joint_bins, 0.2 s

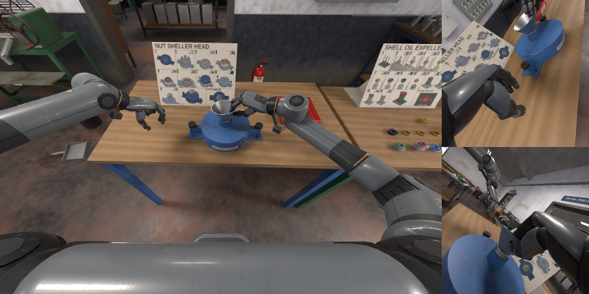R joints 30 53 -39 93 -47 32 100, 585 -52 152, 30 58 -76, 28 70 65, 0, tips 17 38 123, 24 53 124, 6 51 124, -14 43 56. L joints 37 88 -41 119 92 -47 -6, 549 270 122, 0 1 -100, -72 70 1, 42, tips 17 -18 124, 26 -76 125, 6 -76 124, -13 -40 66. Torso joints 627. Base. Head 0 54. Camera 123 1 552, 58 0 -81, 0 -100 0

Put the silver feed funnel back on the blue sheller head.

109 112 143 123 140 136 99 0 128 128 128 128 128 128 128 128 128 128 128 128 128 128 128 127 128 128 127 110 128 128 128 128 128 128 128 128 128 128 128 128 128 128 128 128 128 128
